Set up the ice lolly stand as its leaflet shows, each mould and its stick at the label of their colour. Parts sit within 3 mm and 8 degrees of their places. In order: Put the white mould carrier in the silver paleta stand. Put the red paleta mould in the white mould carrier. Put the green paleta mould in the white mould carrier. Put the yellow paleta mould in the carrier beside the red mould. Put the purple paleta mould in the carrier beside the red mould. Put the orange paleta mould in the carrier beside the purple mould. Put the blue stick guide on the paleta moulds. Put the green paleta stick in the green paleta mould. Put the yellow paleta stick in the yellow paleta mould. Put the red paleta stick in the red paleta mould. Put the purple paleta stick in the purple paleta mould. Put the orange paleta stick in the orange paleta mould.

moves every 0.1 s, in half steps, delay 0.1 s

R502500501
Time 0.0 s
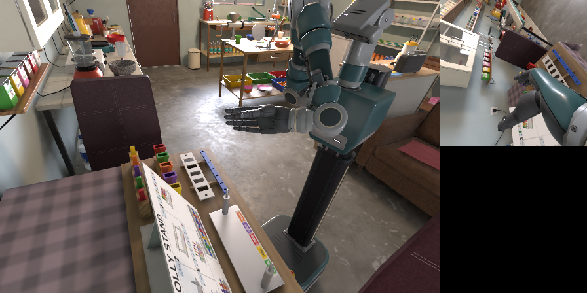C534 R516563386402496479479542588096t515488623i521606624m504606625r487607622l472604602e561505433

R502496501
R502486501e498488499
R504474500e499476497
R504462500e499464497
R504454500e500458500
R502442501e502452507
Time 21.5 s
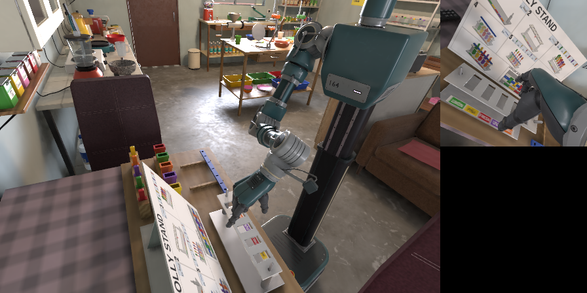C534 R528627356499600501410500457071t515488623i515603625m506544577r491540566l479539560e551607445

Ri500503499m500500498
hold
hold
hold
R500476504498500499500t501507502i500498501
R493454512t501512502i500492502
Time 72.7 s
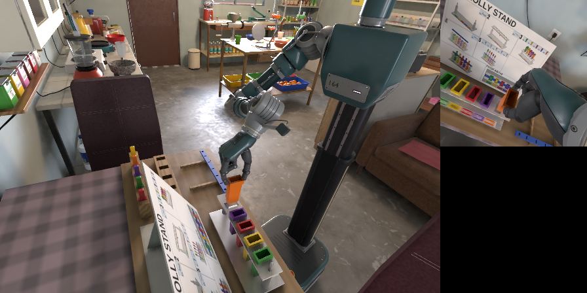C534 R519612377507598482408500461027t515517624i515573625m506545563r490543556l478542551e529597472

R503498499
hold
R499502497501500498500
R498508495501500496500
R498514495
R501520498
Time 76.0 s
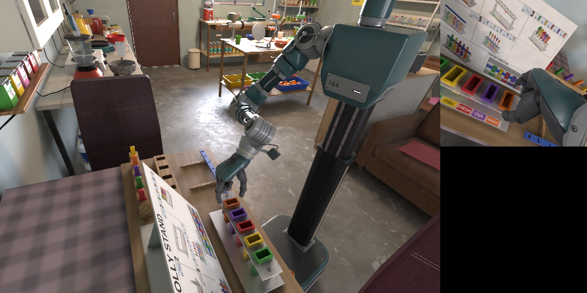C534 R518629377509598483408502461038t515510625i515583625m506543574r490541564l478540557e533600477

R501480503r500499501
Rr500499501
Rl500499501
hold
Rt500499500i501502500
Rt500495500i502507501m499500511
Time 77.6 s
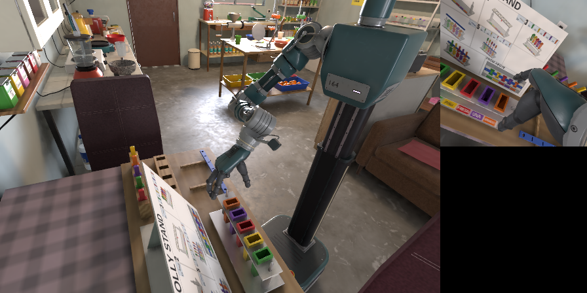C534 R517624378509598483408502461096t515488623i523606624m506606625r490540566l478539559e532600477

Re576550479
Re580546474
R502500501e582542469
Re583536465
Re575526466
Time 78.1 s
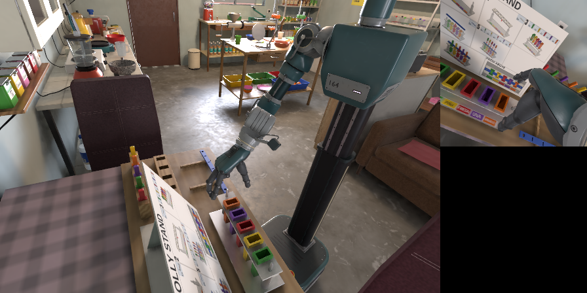C534 R517624378510598483408502460096t515488623i523606624m506606625r490540566l478539559e551611471

hold
hold
hold
R498506523502500501500t500510501i500495501m500495500e491500524
R493512547503500503500t500515501i500490501m500489500e490498550
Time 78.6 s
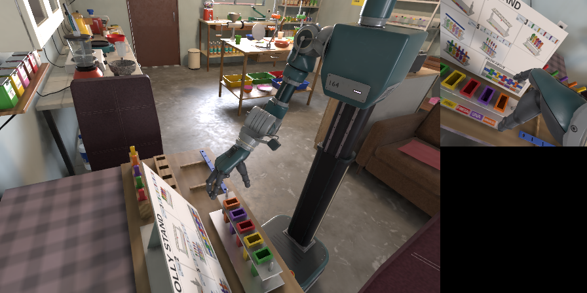C534 R517624378509598483408502461096t515488623i523606624m506606625r490540566l478539559e560614466

R488520572505500504500t500515501i500488501m500488500
R485524586507500505500t500513500i501488500m500488500
R483528596509500505500t500514500i501488500m500488500
R482530600509500505500t500514500i500489500m500488500
R479530601509500503500t500514500i500488500m500488500
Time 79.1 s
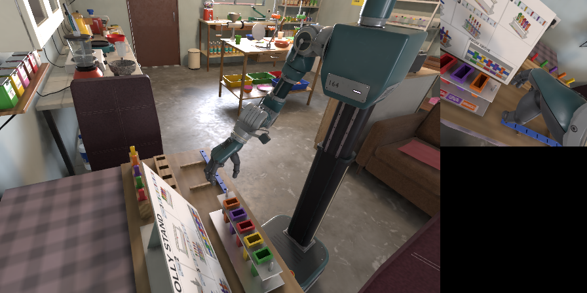C534 R512630399506599488408500461061t515511624i524587625m506588625r490540566l478539559e560614485

R479528601509500503500t500511500i500488500m500488500
R479528601509500505500i500488500m500488500
R482530600509500505500t500501500i500495500m500495500
R483528596507500505500t500501500i500496500m500495500e515456591
R484526588507500505500t500502500m500499500
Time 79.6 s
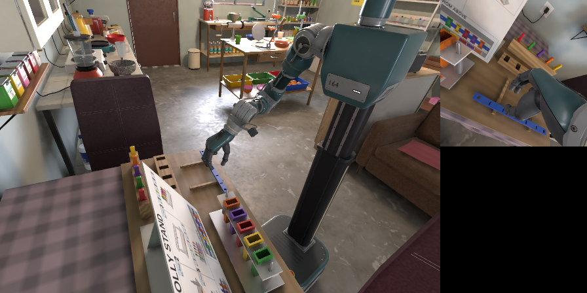C534 R507638426502600496408500461034t515523624i524571626m506572625r490540566l478539559e565607509

R486520572507500505500t500501500i500498500m500498500
R489516552t500503499i500497499m500498499
R497508526t500499500i500499500m500499500
R501502509t500499500
hold
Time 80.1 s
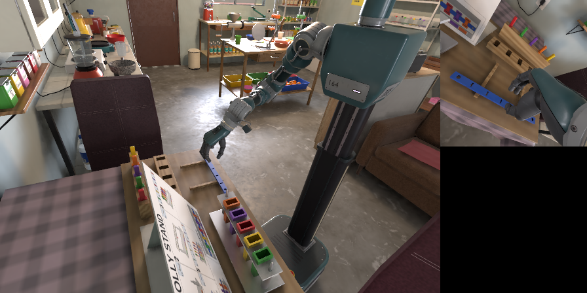C534 R503642440500600499408499461028t515526624i524568625m506569625r490540566l478539559e568599523

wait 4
R503502499
hold
hold
hold
R501516498502500501500
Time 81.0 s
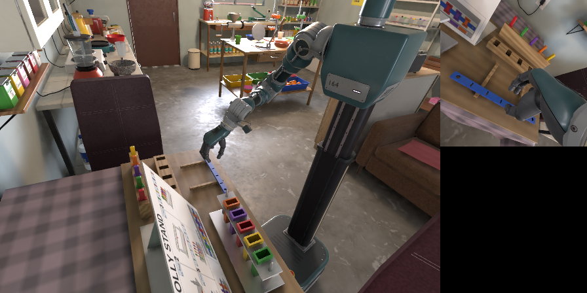C534 R503642440500600499408499461030t515524624i524569626m506570625r490540566l478539559e568599523

R501534498
R501548498
R503550499
R503546499
R501538498
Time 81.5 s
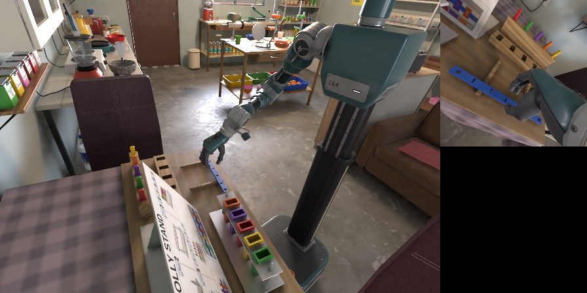C534 R503651440500600500408500461030t515524624i524569626m506570625r490540566l478539559e570601521

R501522498
R503508499
hold
hold
Rt501505500i498498500m499497500
Rt500504501m499497501
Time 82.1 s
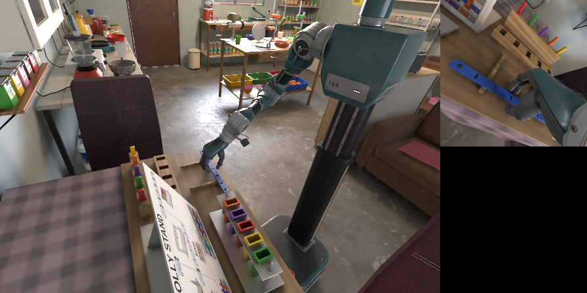C534 R503656440499600500408499461030t515524624i524569626m506570625r490540566l478539559e571602520

Rt500504501m499497501
Rt500505500i500498500m499497500
Rt501506499i500498500m499497500
Rt501507499i500498500
Rt501506499i500498500m499497500
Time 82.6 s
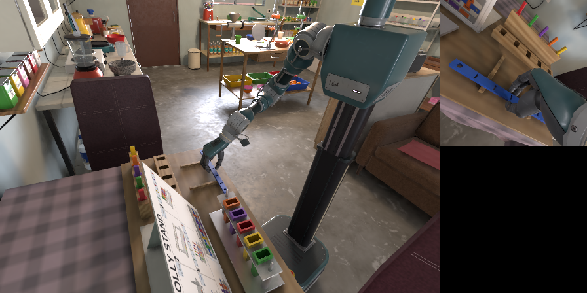C534 R503656440499600500408499461019t515531625i522566626m504565626r490540566l478539559e571602520

Rt500505500i500498500m499497500
Rt500505499
Rt499506499m499497500
Rt499508498i499498500
Rt499509498m500497500
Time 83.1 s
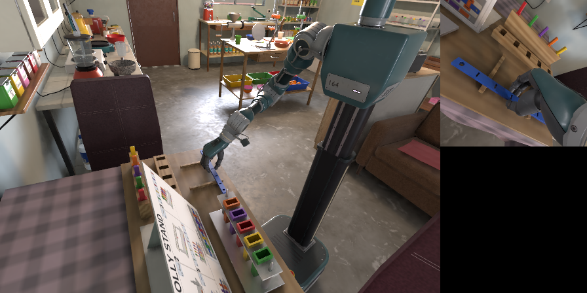C534 R503656440499600500408499461016t516534625i522565626m503564627r490540566l478539559e571602520

R502496501t499510498
R502476501
R503450499
R505422493e476484512
R509404486e467486507
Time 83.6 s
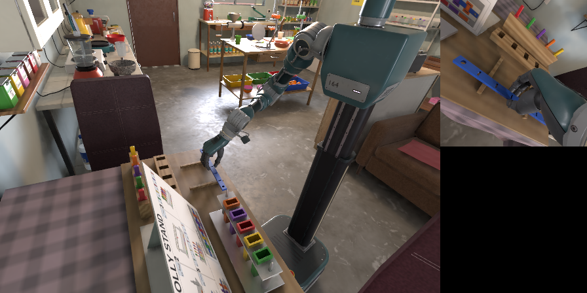C534 R503651440499600500408499461015t514536625i521566627m503566628r490540566l478539559e570601521

R519402466e464500487
R529410445
R539428423
R544444412500498500500
R549462403
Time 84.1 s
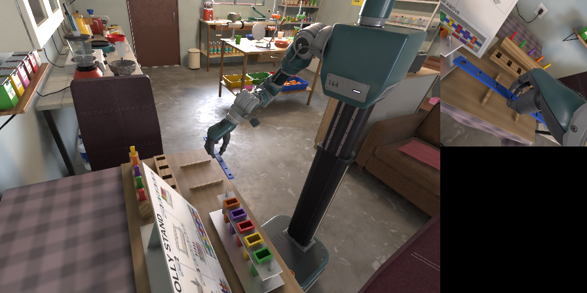C534 R508629430499600500408499461015t514536625i521566627m503566628r490540566l478539559e562603514

R550472401
R550480399500498500500
R548484399
R547486396500498500500
R545486395e493510393
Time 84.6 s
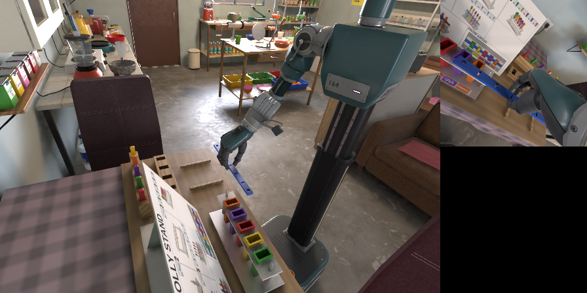C534 R519622407499600500409499459015t514536625i521566627m503566628r490540566l478539559e559613487

R540486393498498499500
R532486392
R521488391500498500500
R511492389500498500500
R501500394
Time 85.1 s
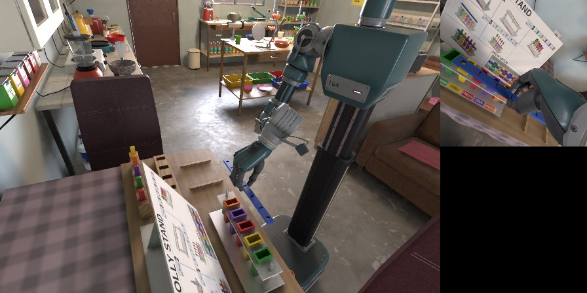C534 R529619377499600500409499458015t514536625i521566627m503566628r490540566l478539559e559613459

R495508404e493476427
R495522432e483480460
R498532461e477486487
R500526487e482494504
R501510498
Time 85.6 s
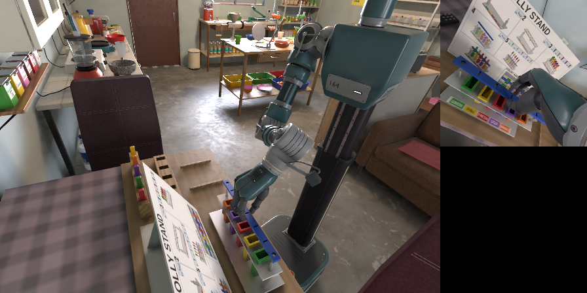C534 R528622356499600500410500457015t514536625i521566627m503566628r490540566l478539559e556608443

hold
hold
R506502502500500504500
R507504503501500509500
R509506503500500511500
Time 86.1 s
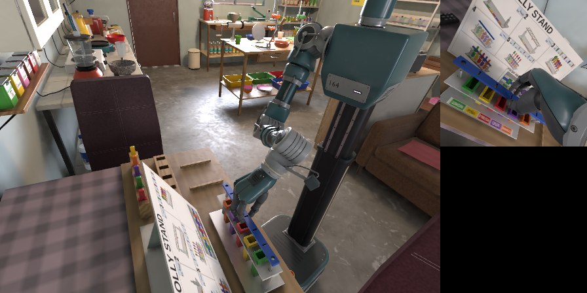C534 R528624355499600500410499457015t514536625i521566627m503566628r490540566l478539559e555608444

R509508503501498509500
R506516502
R504524501501500503500
R502528501
R503526499
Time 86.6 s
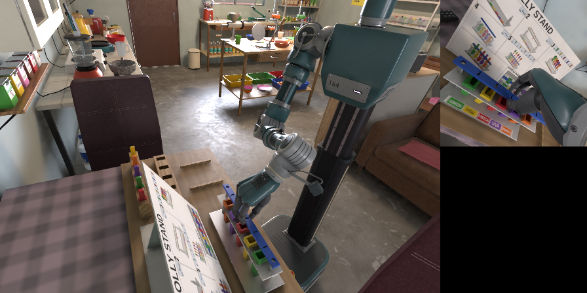C534 R529628356493600501410494457015t514536625i521566627m503566628r490540566l478539559e556609446

R503516499
hold
hold
R504500501t499501499i500497499m500497499
Rt499500500i500499500m500499500
Rt500499500i500501500m500501500
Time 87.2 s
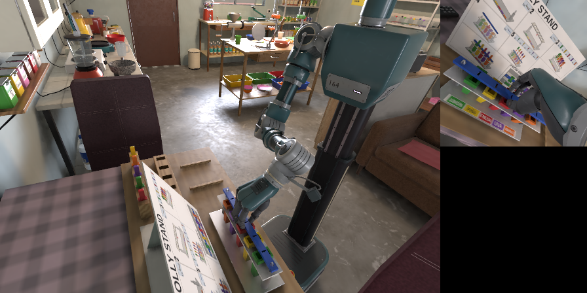C534 R529631356492600501410493457015t514536625i521566627m503566628r490540566l478539559e557610447

R502500501i500502500m500502500
Rt500499500i500502500m500502500
Rt500497500i500503500m500503500
Rt500492500i500505500m500504499
Rt500485499i501508499m502507498
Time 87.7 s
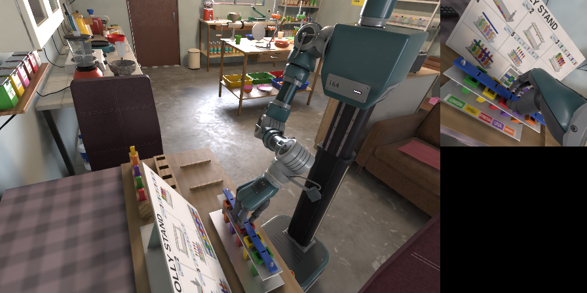C534 R529631356492600501410493457019t514534625i521569627m502568628r490540566l478539559e557610447

Rt501484499i501504499m503503498
Rt501491499i502500499m503501498
R503494499t500499500i501497500m502498499
R504474500t500503500i501497500
R503452503500498500500
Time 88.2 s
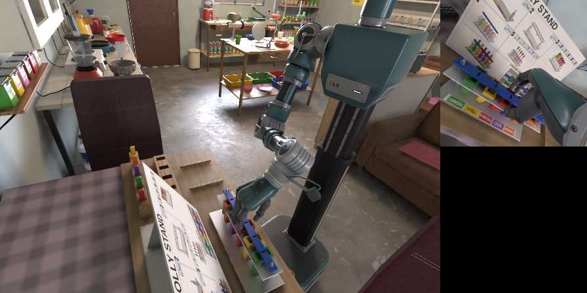C534 R529631356492600501410493457039t515519624i523573626m506572626r490540566l478539559e557610447

R491444518501488503500
R475448538503476503500
R462466556507468505500
R455484564506464507500e443492579
R453498564506462507500
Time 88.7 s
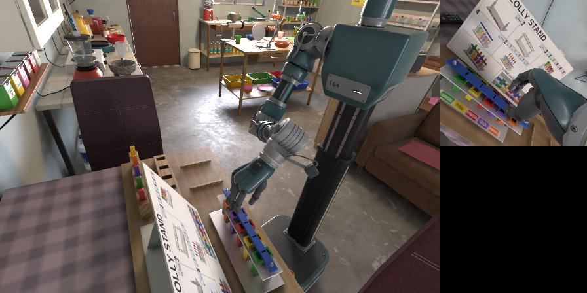C534 R525620363490599502417493444035t515522624i524572626m506571626r490540566l478539559e550608452

R453504564506462507500
R454506562507462505500
R453504564507462505500
R453504564504462506500
R455504564504464506500
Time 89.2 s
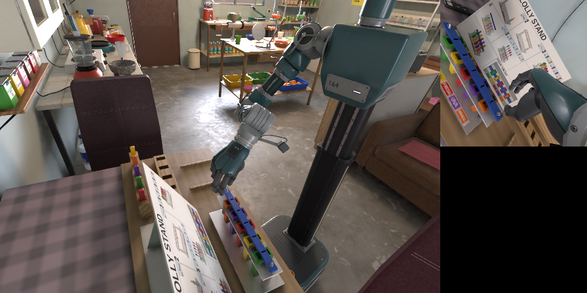C534 R511620379484599503441493420035t515522624i524572626m506571626r490540566l478539559e538604475

R453506564506464507500
R454506562507462505500
R454506562507462505500
R453504564506462507500
R452506561505462508500
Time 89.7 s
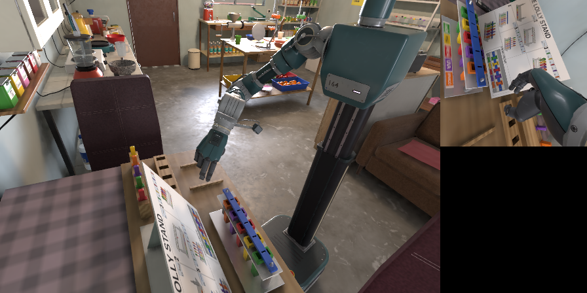C534 R498622396478598501471495404035t515522624i524572626m506571626r490540566l478539559e529592498

R451506558505464508500
R447506551504466512500
R445506544503466516500
R444508535501468520500
R443508526500470523500
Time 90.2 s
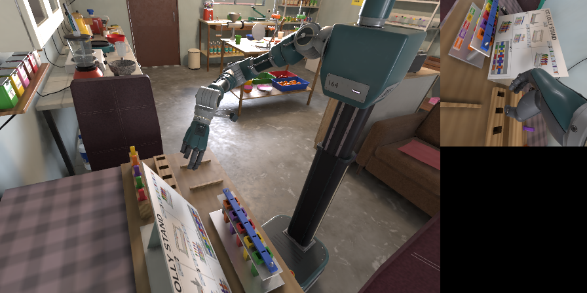C534 R485623409470595498500497400035t515522624i524572626m506571626r490540566l478539559e525578512

R444510513498474527500
R445510503496476528500
R450512492493480530500
R452512484492484533500
R456512475492486533500
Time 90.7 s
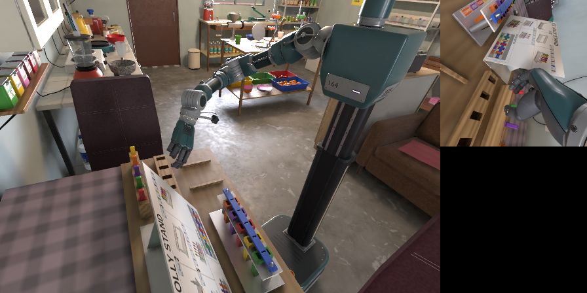C534 R468626412449585485526499403035t515522624i524572626m506571626r490540566l478539559e524575513

R457510471490488533500
R458508469488488532500
R463510473491490531500
R472508479494492523500
R481506482494494517500
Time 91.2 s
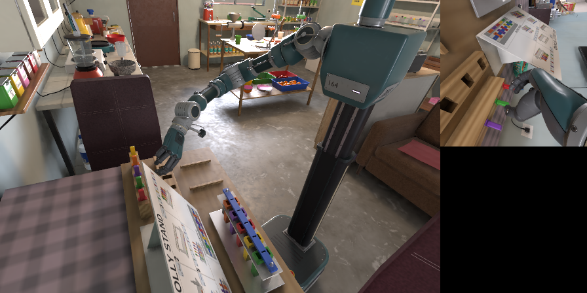C534 R455628405430566472536499407035t515522624i524572626m506571626r490540566l478539559e524580507

R491500490497496509500
hold
R503496499
hold
R501500498t500502500i500496500m500497500
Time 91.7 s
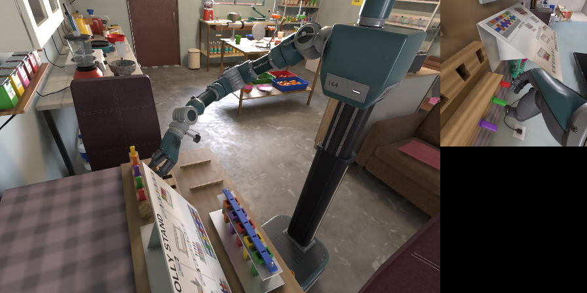C534 R452629403426560469539500408035t515522624i524572626m506571626r490540566l478539559e523581505

R491508495t500504500i500495500m500495500
R479516488
R470524484t500504500
R466524483i500497499m500498499
R470522484498498499500t500506499i500496499m500496499r500500497l501501498
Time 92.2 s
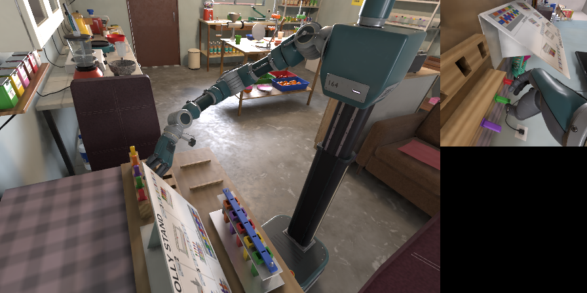C534 R446633401426560469539500408026t515526624i524567626m506567625r490540566l478539559e523584499

R475518486t500499500i500499500m500499500r500500501l501500500
R488510493t500500501i500502500m500501500r500500501
Rt500498501l500500501
hold
hold
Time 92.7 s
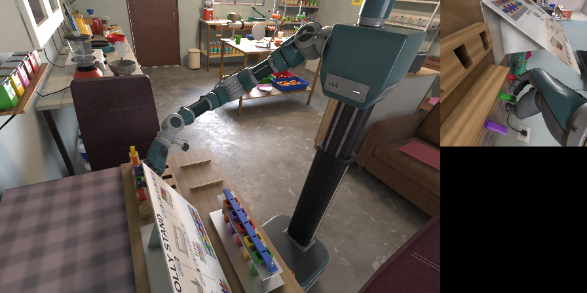C534 R442636398427560468540499408024t515527625i524566625m506566625r490540566l479539559e522587492

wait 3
R502496501
hold
hold
R504498500
hold
Rt500505500i499498500m499497500
Rt500506499i499496499m499496499
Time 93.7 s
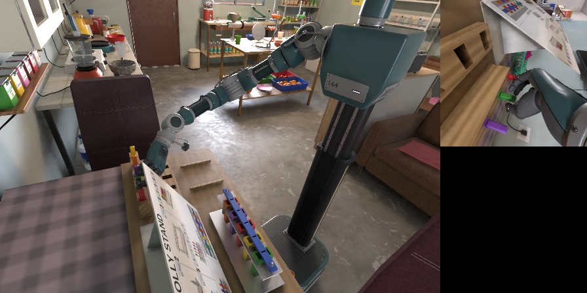C534 R442636399427560468540499408024t515527625i524566625m506566625r490540566l479539559e522587492

Rt500506499i499496499
Rt500507499i499496499m499496499
Rt501506499i499496499m499496498
Rt501505499i499496499
Rt501506499i500496499m500496499
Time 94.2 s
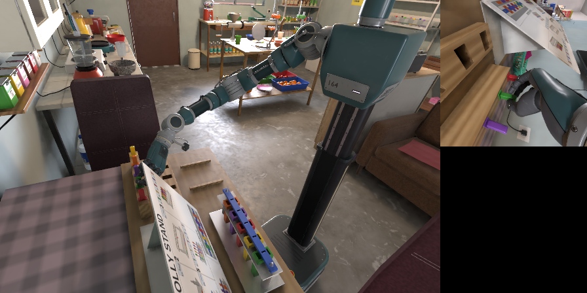C534 R442636399427560468540499408010t515536624i522561624m504561624r490540566l479539559e522587492

Rt500507498m500496498
hold
Rt499507498
Ri499497499
Rt500507498
